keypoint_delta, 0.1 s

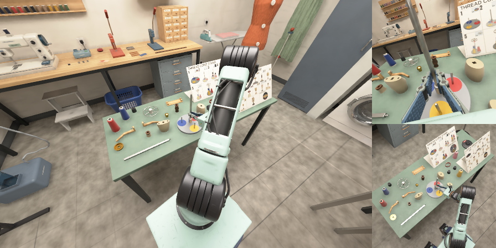R 39 590 632, -57 36 74, 79 0 61, 12. Base. Camera 705, 0 74 67, 100 0 0

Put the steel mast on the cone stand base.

R500502501509502507491502493 B500500500
